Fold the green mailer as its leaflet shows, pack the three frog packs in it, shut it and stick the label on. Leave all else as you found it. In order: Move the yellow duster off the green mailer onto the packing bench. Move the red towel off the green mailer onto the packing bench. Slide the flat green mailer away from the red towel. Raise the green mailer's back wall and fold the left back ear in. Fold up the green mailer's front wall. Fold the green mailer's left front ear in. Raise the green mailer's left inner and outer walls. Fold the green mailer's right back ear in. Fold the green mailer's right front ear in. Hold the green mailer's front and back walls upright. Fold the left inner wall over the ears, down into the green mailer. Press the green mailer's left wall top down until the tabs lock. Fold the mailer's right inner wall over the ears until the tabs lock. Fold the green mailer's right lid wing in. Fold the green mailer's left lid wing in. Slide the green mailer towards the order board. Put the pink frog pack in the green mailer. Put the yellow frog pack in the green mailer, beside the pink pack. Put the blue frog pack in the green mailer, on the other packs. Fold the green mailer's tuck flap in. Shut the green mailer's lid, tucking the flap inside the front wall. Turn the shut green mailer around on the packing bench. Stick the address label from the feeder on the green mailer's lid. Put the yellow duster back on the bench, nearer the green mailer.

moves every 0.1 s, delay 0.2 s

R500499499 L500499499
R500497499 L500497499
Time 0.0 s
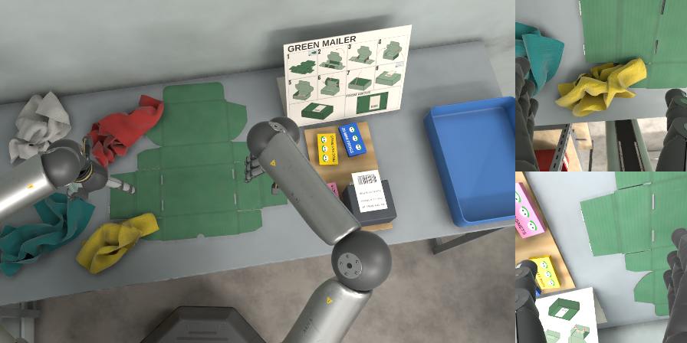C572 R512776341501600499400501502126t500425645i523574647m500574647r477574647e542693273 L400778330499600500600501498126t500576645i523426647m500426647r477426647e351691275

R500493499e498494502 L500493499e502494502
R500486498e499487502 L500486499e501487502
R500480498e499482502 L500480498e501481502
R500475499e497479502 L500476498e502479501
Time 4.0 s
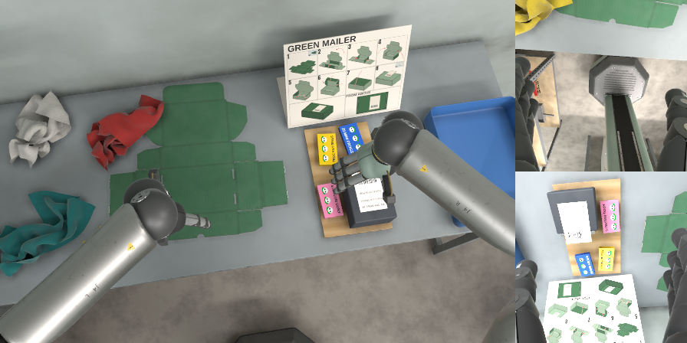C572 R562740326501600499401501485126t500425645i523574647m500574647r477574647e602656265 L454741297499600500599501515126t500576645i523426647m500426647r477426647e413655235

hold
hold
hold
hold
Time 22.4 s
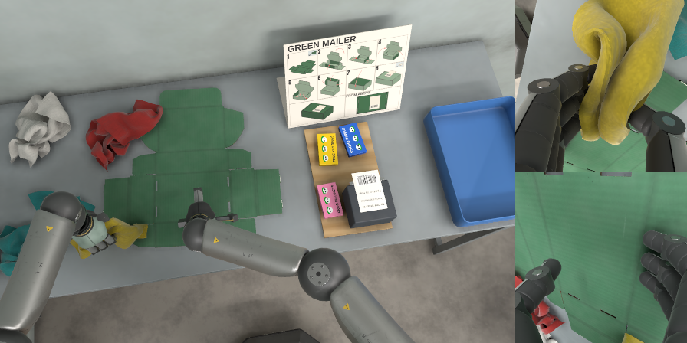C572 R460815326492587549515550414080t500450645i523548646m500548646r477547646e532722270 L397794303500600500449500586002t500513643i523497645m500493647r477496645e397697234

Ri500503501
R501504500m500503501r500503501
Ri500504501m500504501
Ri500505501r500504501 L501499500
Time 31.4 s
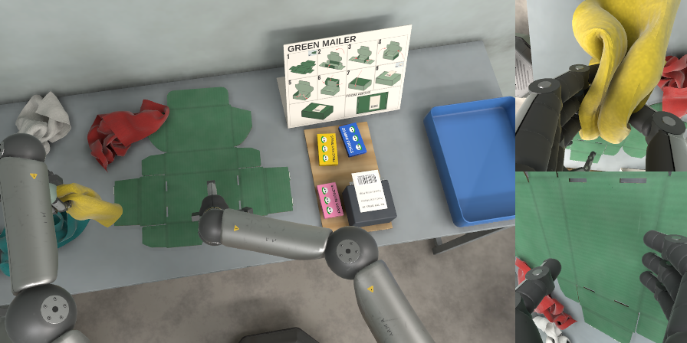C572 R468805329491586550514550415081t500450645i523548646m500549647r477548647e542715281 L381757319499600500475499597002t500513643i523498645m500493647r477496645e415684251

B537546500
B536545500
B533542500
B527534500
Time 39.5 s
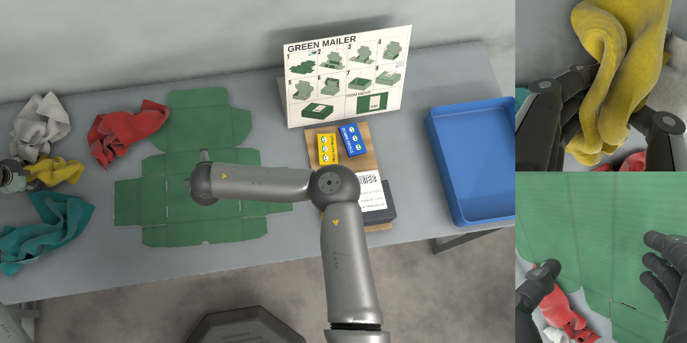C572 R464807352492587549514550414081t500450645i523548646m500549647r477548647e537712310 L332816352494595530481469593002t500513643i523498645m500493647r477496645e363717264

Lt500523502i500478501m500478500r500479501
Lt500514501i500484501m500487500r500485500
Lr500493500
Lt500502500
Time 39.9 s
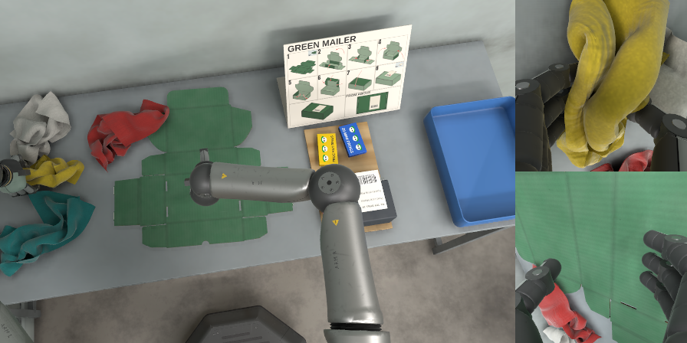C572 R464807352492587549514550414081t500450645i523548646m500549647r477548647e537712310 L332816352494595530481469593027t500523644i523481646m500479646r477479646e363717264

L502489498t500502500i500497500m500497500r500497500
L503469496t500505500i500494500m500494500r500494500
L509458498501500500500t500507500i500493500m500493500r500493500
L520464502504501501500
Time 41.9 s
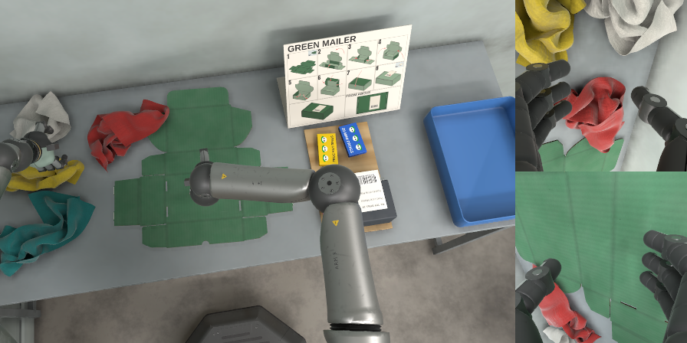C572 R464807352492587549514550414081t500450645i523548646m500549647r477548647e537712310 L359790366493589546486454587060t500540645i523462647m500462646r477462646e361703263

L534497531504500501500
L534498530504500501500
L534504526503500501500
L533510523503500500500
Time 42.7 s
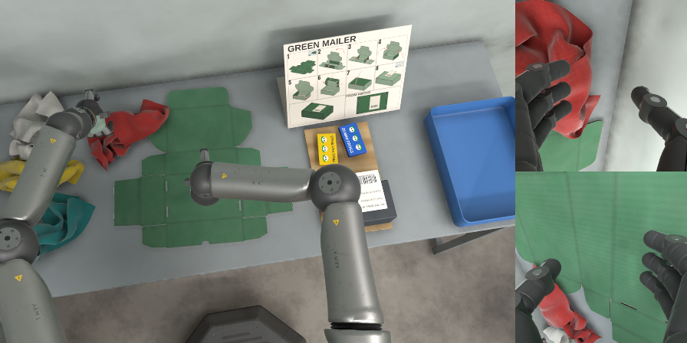C572 R464807352492587549514550414081t500450645i523548646m500549647r477548647e537712310 L389794394491583555486445582060t500540645i523462647m500462646r477462646e386711282

R501504499 L519518511
R501509499 L508522502
R500510499 L500524497
R499510499 L499524497501500500500
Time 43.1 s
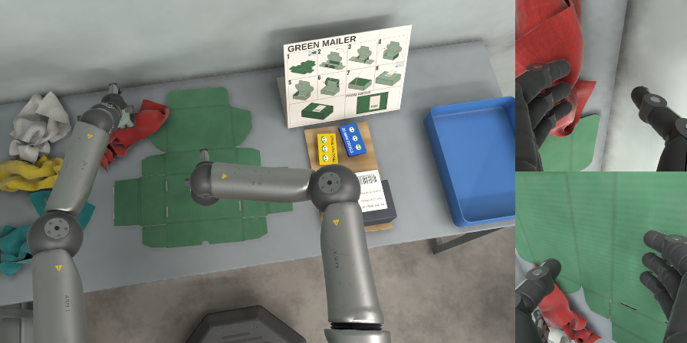C572 R464808352492587549514550414081t500450645i523548646m500549647r477548647e537712310 L401801402491581557487442580060t500540645i523462647m500462646r477462646e403720288

R500510499 L500519497
R502511499e496505499 L501513496e522519499
R502511499 L501511495e515516497
R501509499 L501510495r500498501
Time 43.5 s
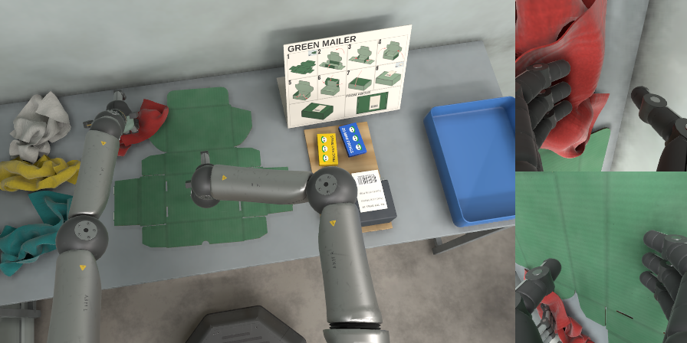C572 R464813352492587549514550414081t500450645i523548646m500549647r477548647e536715310 L400812403491581558487441580060t500540645i523462647m500462646r477462646e413730288

R500507499 L502508495r500495501
Lm500499501r500493502
Rm500503500 Lm500498501r500491502
R500505501501500500500i500503501r500503500 Li500499500r500490502
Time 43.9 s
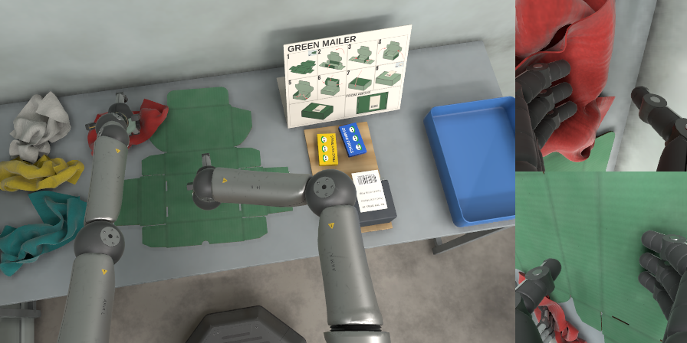C572 R465816351492587549514550414078t500450645i523546646m500546647r477546646e535716309 L401814402491581558487441580059t500540645i523463646m500464646r477468645e418734287

Ri500504501m500504500 Lm500497501r500488502
Rm500505500r500504500 Lr500487502
R501505500i500504501 Li500498500m500496500r500486502
R505505494i500505500m500505500r500504500 Lm500496500r500486502
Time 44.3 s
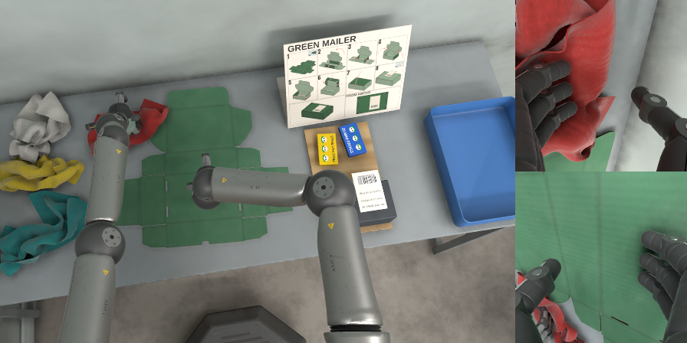C572 R465816351492587549514549414078t500450645i523546646m500546646r477546646e535716309 L401814402491581558487441580058t500540645i523463646m500464647r477468646e418735287

R509506488i500505500r500505500 Lr500485501
R512505484i500507500m500506500 Lr500487500
R514505483i500508501m500508501r500507501
R514505482 Li500498501r500488501
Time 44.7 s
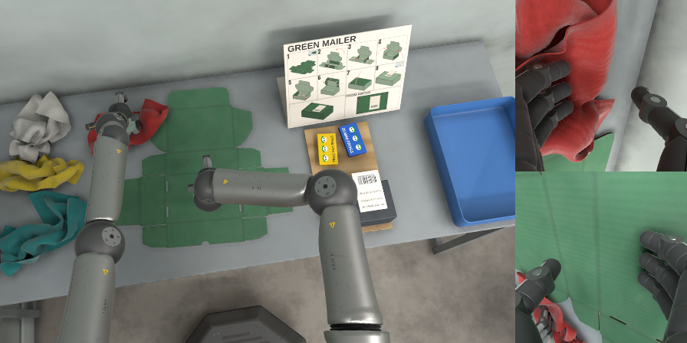C572 R466816350492587549514550414078t500450645i523545646m500545646r477545646e536716309 L400814403491581558487441580060t500540645i523462646m500462646r477463647e418735287

R514506482i500509500m500508500
R513506482i500510500m500509500r500507500
R514506482r500508500
R514506482i500511499m500510499 Lr500489500
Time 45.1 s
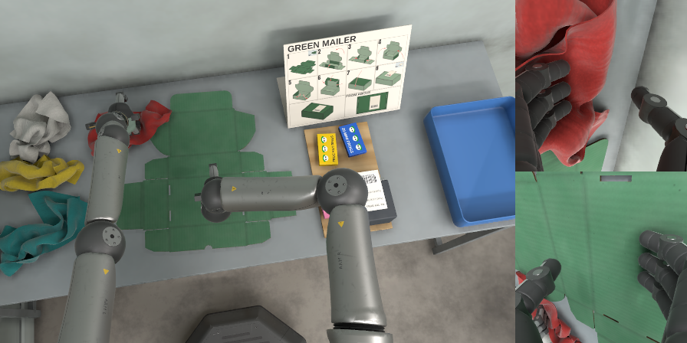C572 R470816343491586550514550415078t500450645i523545647m500545647r477546647e541716310 L400814403491581558487441580060t500540645i523462647m500462646r477462647e418735287

R513506483i500512499m500511499r500509499
R509506488
Ri500512499m500511499r500510499
Ri500512499 Lm500498501r500490500
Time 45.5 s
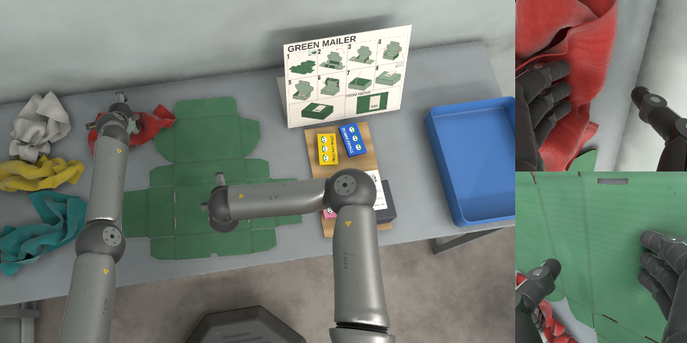C572 R475815337491586550514550415079t500450645i523546647m500546647r477546647e545716310 L401814403491581558487441580060t500540645i523462647m500462646r477461647e418735287

Ri500512499 Li500498500
R503507496i500512499
R504509495i500513499m500511499
R505511493 Lr500491500
R508512488
R512511483r500510500
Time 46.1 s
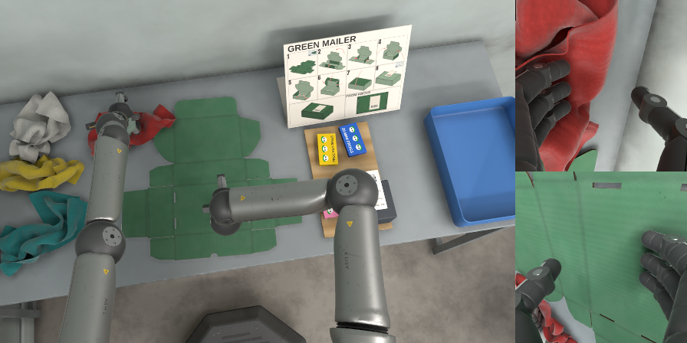C572 R476815336491586550513550415079t500450645i523546646m500547646r477547646e546716310 L401814403491581558487441580060t500540645i523462647m500462647r477461647e418735287

R514511481i500516500m500513500r500511500
R514511482i500517499m500514500r500512500e504504499 Li500498499r500492501
R513511482
R513511481i500519499m500515500r500513500 Li500497500m500497500
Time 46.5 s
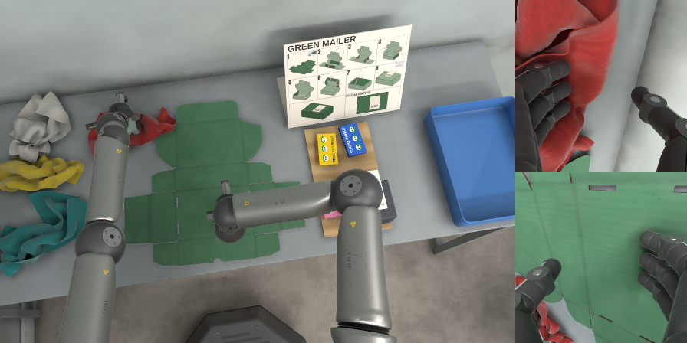C572 R478816332491586550513550415078t500450645i523545646m500546646r477546646e548716309 L401814403491581558487441580060t500540645i523462647m500462647r477461646e418735287

R514511480m500516500r500514500
R514511482i500520498m500517499 Lr500493501
R510511487i500521498r500515499
Rm500518499 Lm500497500
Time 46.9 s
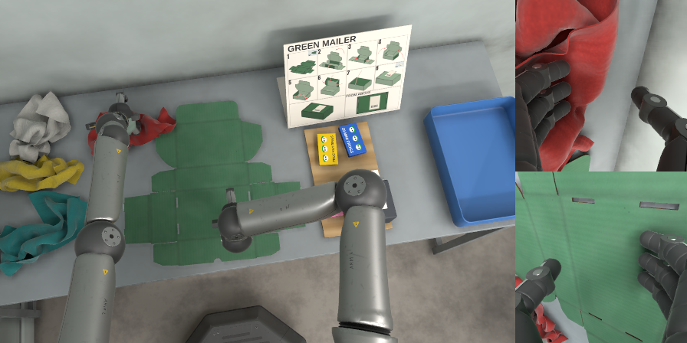C572 R482816325491586550513550415078t500450645i523545647m500545647r477546647e550716309 L401814403491581558487441580060t500540645i523462646m500462647r477461646e418735287

R505511494i500521499m500518499r500516499
Ri500522498m500519498 Lr500494501
hold
Rm500519498r500516498 Lm500497500e494500500
Ri500522497e500509500 Li500497501e487496502
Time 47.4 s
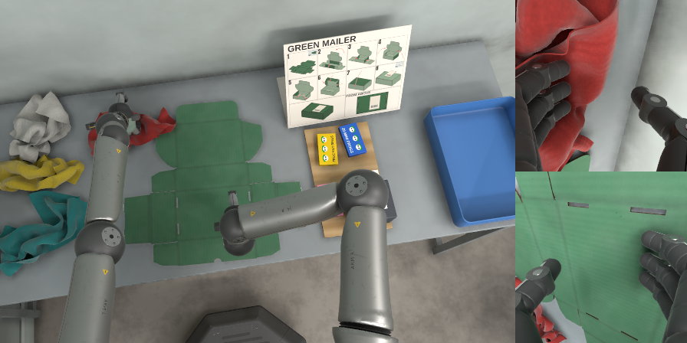C572 R483815324491586549513550415079t500450645i523546647m500547647r477547647e551716309 L401814403491581558487441580060t500540645i523462646m500462647r477461647e418735287

R504511494e500511500 Le482496502
Rm500518498e501512500 Lr500494501e482498502
R504512495e501513500 L500505497e485502501
Ri500521498e500512500 Lm500496500e490504500
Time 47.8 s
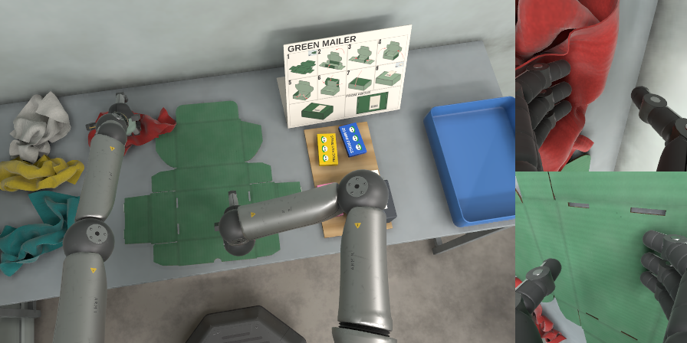C572 R484815324491587549513550415080t500450645i523548646m500548647r477548646e551716309 L401814402491581558487441580059t500540645i523462647m500463646r477462647e413732288

R504513495i500521498 L500506497
Li500496500
Rr500513499 L500505497
hold
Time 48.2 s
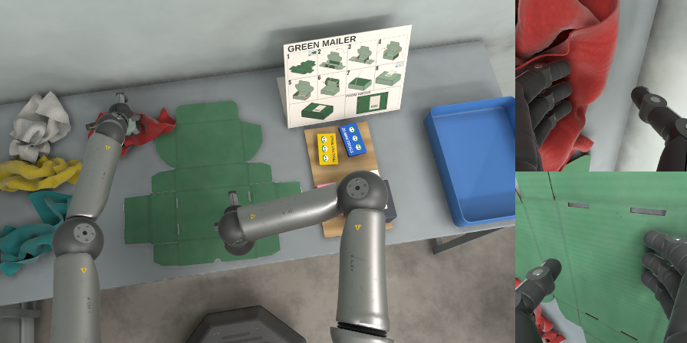C572 R484815324492587549514550414081t500450645i523548646m500548646r477549646e551718309 L401814402491581558487441580060t500540645i523463647m500463646r477462647e408731288

hold
Rr500512499 L503493497497499500500t500503500i500492500m500492500r500490500
L507481496495500500500t500506500i500488500m500488500r500486500
L509472497494500500500t500510500i500487500m500487500r500484499
L510472495493500499500t500510500i500493499m500493500r500493499
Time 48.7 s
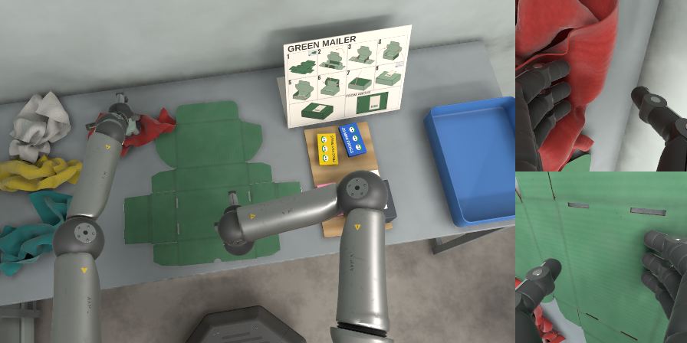C572 R484815324492587549514550414081t500450645i523548646m500548646r477549646e551718309 L401813402491582556486443581062t500540645i523460647m500460646r477459647e409731289

Rr500512500 L517485487492500499500i500498500m500498500r500500499
Rr500511500 L523501477490500499500r500504500
L525510472489500498500
Rm500516499 L524510473490500498500
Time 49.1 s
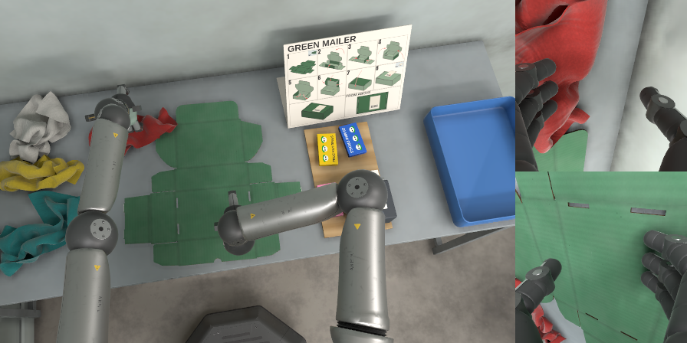C572 R484815324492587549514550414081t500450645i523548646m500548646r477549646e551718309 L406804400492588548486452586083t500550645i523449646m500449647r477447646e417726290

L516512481494500499500
Rr500511500 L506515491497500500500
L502517496498500500500
Rr500510500 L503514498t500499500i500501500m500502500r500502500
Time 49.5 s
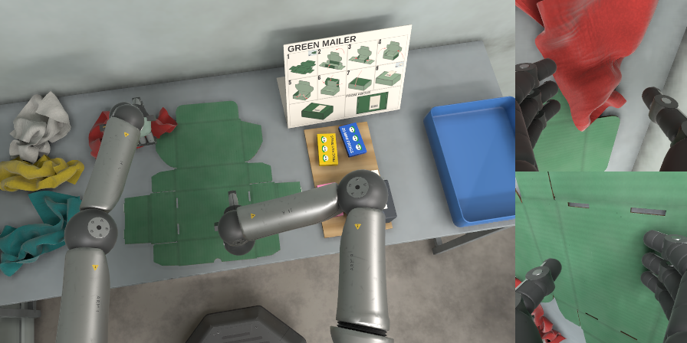C572 R484815324492587549514550414081t500450645i523548647m500549647r477549647e551718309 L415809390494593536485463592084t500551645i523450647m500449646r477450646e417724291

L502508497i500500499m500501500r500501500
L501503497t500493500i500503500m500504500r500504500
L499501498t500483499i500508500m500509500r500509500
L500502499t500480498i500511500m500511500r500511500
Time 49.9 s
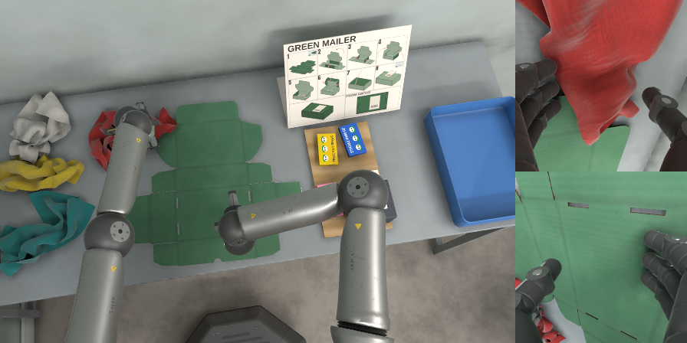C572 R484815324491587549514549414081t500450645i523548647m500549647r477549647e551718309 L416815390494594534485465593083t500551645i523450647m500450646r477451646e424731290

L500502499500500500500t500474496i500514499m500514499r500514499
Rr500510499 L500501498t500474494i500518498m500517498r500517498
Rr500509499 L500501498t500509501i500501500m500500501r500499500
Rm500516498 L501501498t500513503i500499501m500498501r500498501
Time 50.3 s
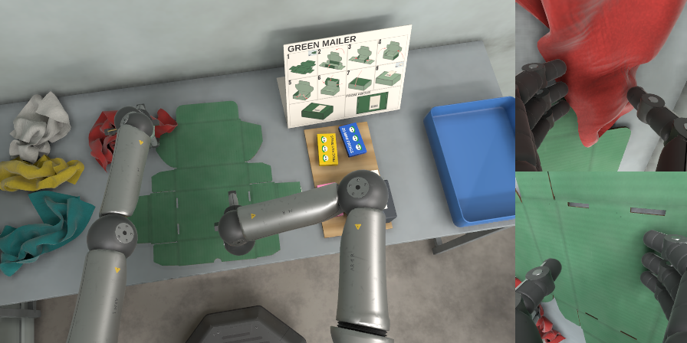C572 R484815324491587549514549414081t500450645i523548647m500548647r477549647e551718309 L416816390494594534485466593053t500532643i523461646m500461646r477462646e425732290

L501501498t500515503i500495501m500495501r500495501
Lt500504501i500501500m500502500r500501501e497500500
Rm500515499r500509500 L500501498t500499501i500501500m500501500r500500501
L500502499t500493500i500503500m500503500r500502501
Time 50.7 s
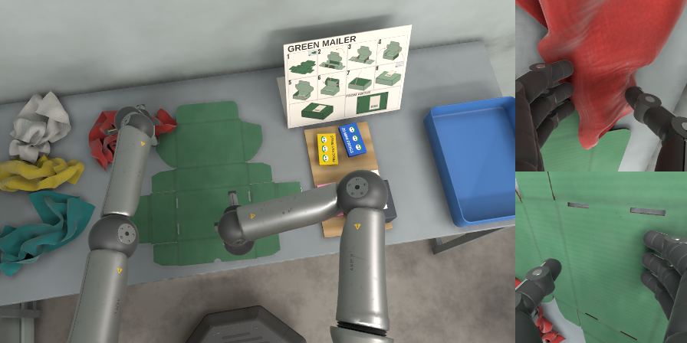C572 R484815324492587549514549414081t500450645i523548647m500548647r477549646e551718309 L416816391494594534485465593052t500535644i523465646m500465647r477466646e425733290

Ri500521498 Lt500484497i500508499m500508499r500507499
L500503498t500474492i500513498m500514497r500513498
Rr500508500 L500503498t500472489i500517496m500517496r500517496
L500502499t500479492i500514497m500514497r500515497
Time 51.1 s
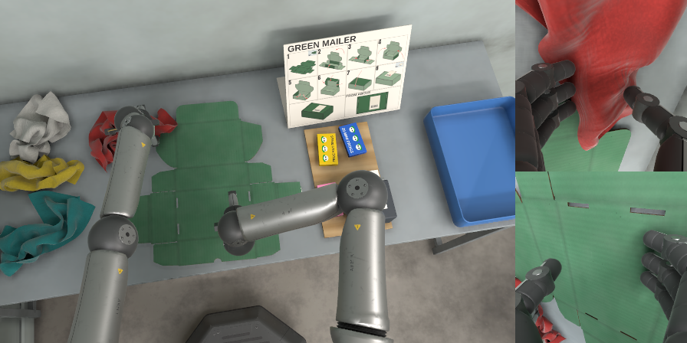C572 R484815324492587549514550414080t500450645i523548647m500548647r477549647e551718309 L416817391495594534485466593047t500532645i523467646m500467647r477467646e425733290

L500501499501500500500t500490498i500509499m500509499r500511499
R504512495 L501500498t500499503i500504501r500505501
L500500497t500503504m500503501r500502502
L500501497501500501500i500501501
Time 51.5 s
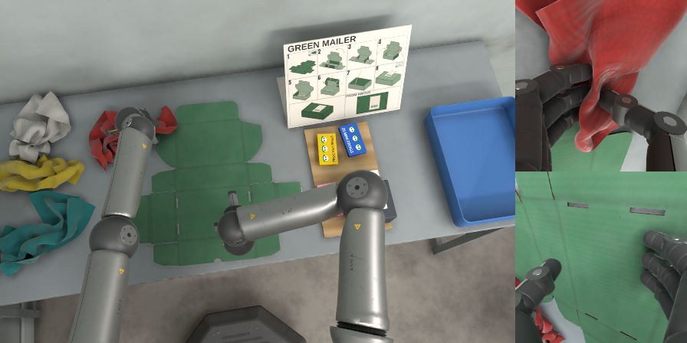C572 R484815324492587549514549414080t500450645i523548647m500548647r477548647e551718309 L416818391494594534485466593005t500506636i523484643m500483644r477483643e425734290

L500501498t500502503
L500502497t500499501i500502501m500503500r500502500e496499500
L500505494501499500500t500490496i500507499m500508498r500507498e488494501
Rm500515498 L501504492502499500500t500480489i500512496m500513496r500512496e482492500
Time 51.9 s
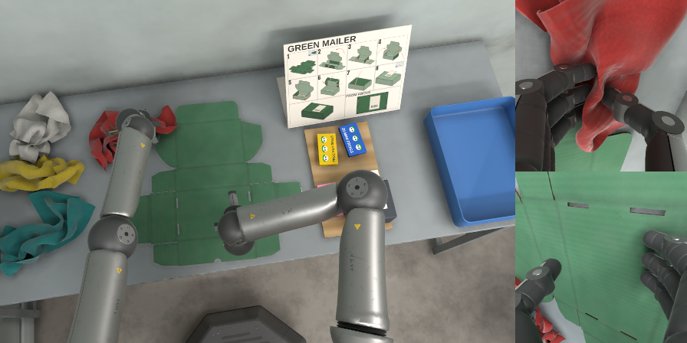C572 R484815324492587549514550414080t500450645i523548647m500548647r477549647e551718309 L416818391494593535485464592006t500509641i523486645m500485645r477486645e425734290

Ri500521497 L501501493t500480489i500511496m500513496r500511496e488496499
Li500509496m500513495r500510496e499502499
Lt500481488i500509496m500514495r500510496
Rr500507499 Li500509497
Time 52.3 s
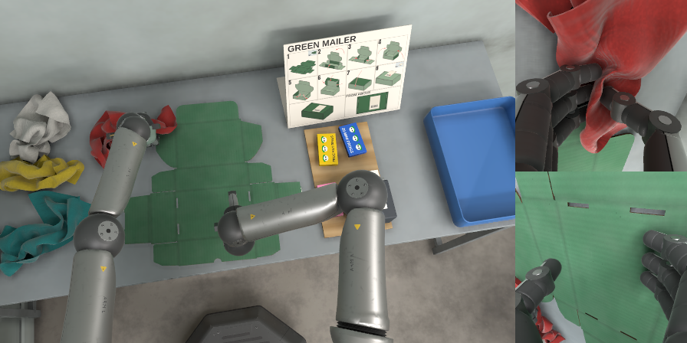C572 R484815324492587549514550414081t500450645i523548647m500548646r477548647e551718309 L416819390493593537484462591001t500506641i523492644m500487645r477491644e418730290

Rr500507500 Lt500480488
hold
Ri500522497m500515499 Lr500510496
hold
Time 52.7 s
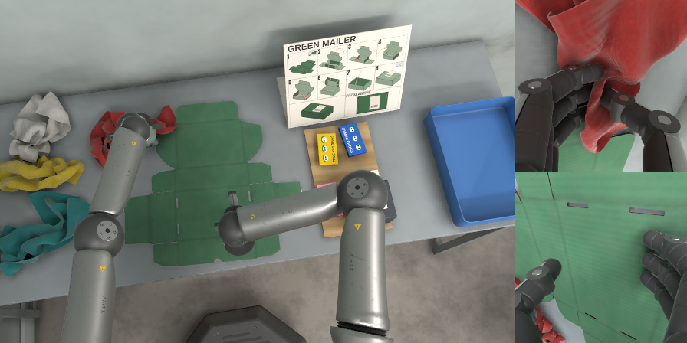C572 R484815324492587549514550414081t500450645i523548646m500548646r477548646e551718309 L416819390493593537484462591001t500506641i523493644m500487645r477491644e419731290

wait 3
Lm500515495
Rm500514499
L499501500501501500500i500507497m500515494r500511496
Ri500523497 L495500504504501501500
L493499506505500501500i500507497m500516494
L492497507505499501500t500481489
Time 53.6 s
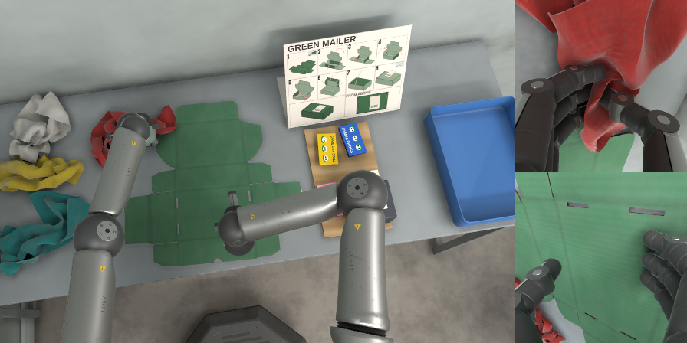C572 R484815324492587549514550414081t500450645i523548646m500548646r477548647e551718309 L416819390494592538485462591000t500505641i523495643m500487646r477492645e418731290

Rm500514500 L492497508505500501500t500481489
L492496508506500501500
L492497508506500501500t500481489i500504498m500518493r500511495
L492496510506500501500
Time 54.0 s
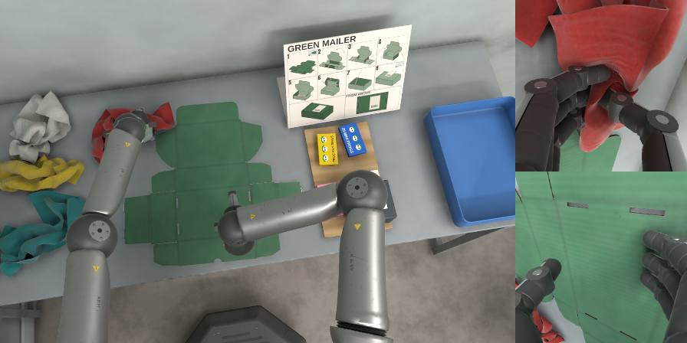C572 R484815324492587549514549414081t500450645i523548647m500548646r477548647e551718309 L413818394492589544486455588000t500504641i523499642m500486647r477492645e415730290

L491497511506500501500t500481488
Ri500523497 L492497511507500501500r500512495
L491497510507500501500
L490497510506500501500
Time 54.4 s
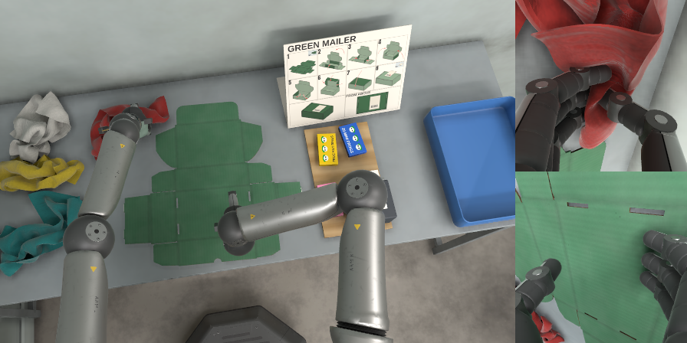C572 R484815324492587549514549414080t500450645i523548647m500548647r477548647e551718309 L409817399491585552486447584000t500503641i523500642m500486647r477492645e414732289

L494498507505500501500
Rm500514499 L499499502
Rr500507499
hold
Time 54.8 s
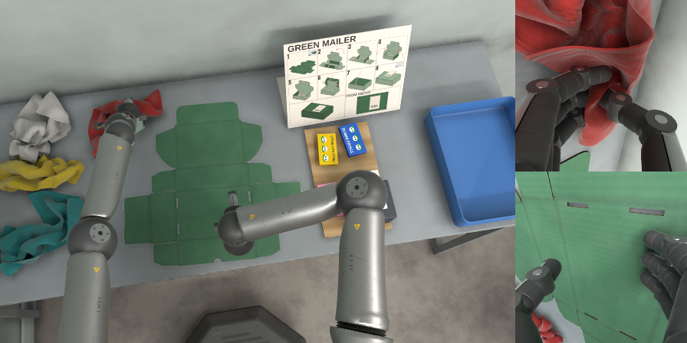C572 R484815324492587549514549414081t500450645i523548647m500548647r477548647e551718309 L405816404490580559487440579000t500503641i523500642m500486647r477493645e414735289

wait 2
Rr500506500
L500499497
L500500496
Rr500505500
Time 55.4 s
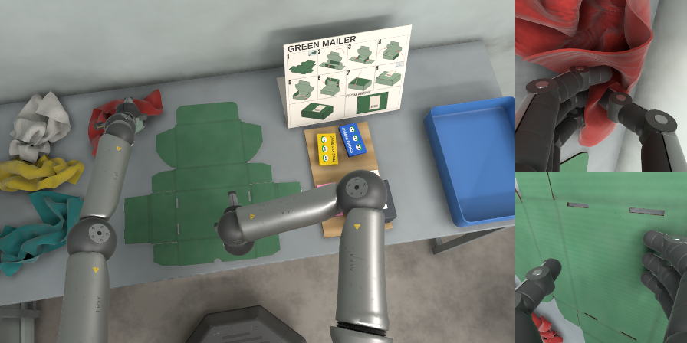C572 R484815324492587549514549414080t500450645i523548647m500548647r477549646e551718309 L405816404490580560487439579000t500503641i523500642m500486647r477493645e414735289

hold
hold
R504510496 L501498499r500511495
R504507496 Lt500488494i500499501m500514495r500507497
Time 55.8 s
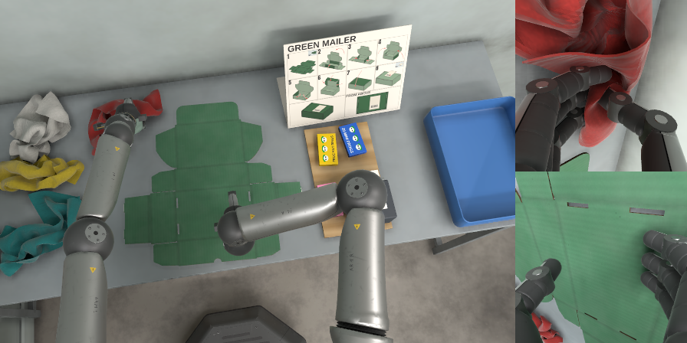C572 R484815324492587549514549414080t500450645i523548647m500548647r477549646e551718309 L405817404490580560487439578000t500503641i523500642m500486647r477493645e412734289

R504504497 L501498498t500503501i500491504m500506498r500498500
R503501497r500503500 Lt500510504i500488505m500502500r500495502
R502499497m500510499r500500501 L500497497t500515504i500485504m500498500r500492502
R501498497i500515497m500506499r500496500 L500497497t500511503i500490502m500501499r500496501
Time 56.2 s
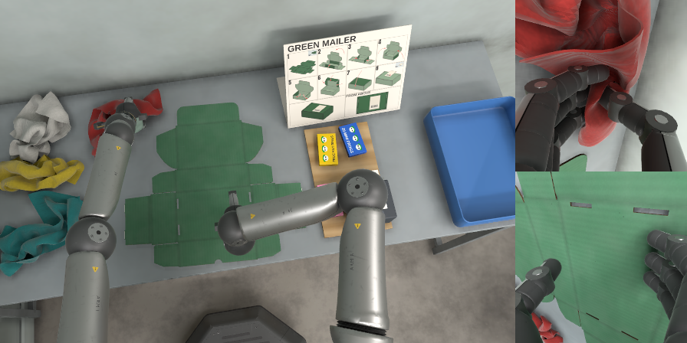C572 R484815324492587549514549414085t500450645i523553647m500553647r477553646e551718309 L405816405490580560487440579001t500505642i523496644m500486647r477491645e413735289

R501496498i500511497m500502499 L500497498t500508501i500493500m500498499r500496500
R501494499i500507499m500494501r500496500 Lt500502500i500499500m500499500r500499500
R500493500i500496501m500490501r500498500e500493499 L501498496t500504500i500497500m500496500r500496500
R500492502i500484502m500490500e499490500 L500497495t500502500i500499500m500498500r500498500
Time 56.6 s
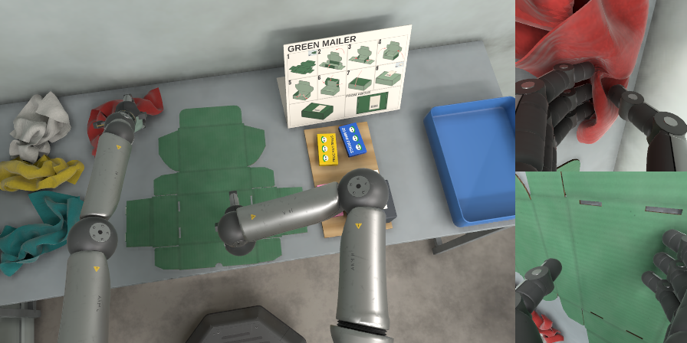C572 R484813323492587549514549414091t500451645i523566644m500559646r477549647e551717309 L405816405490580560487440579014t500517645i523484646m500486646r477485647e414735289

R499490510501500500500i500483502m500493500e504490500 L497487491499500500500t500505500i500495500m500495500r500495500e483489498
R500487520502500501500i500488501m500497500e508492499 L498475486t500507500i500493500m500492500r500492500e467477497
R500486526503500501500 L498467484t500510500i500490500m500490500r500490500
R500484531503500500500i500497500 L499464482t500511500i500489500m500489500r500489500
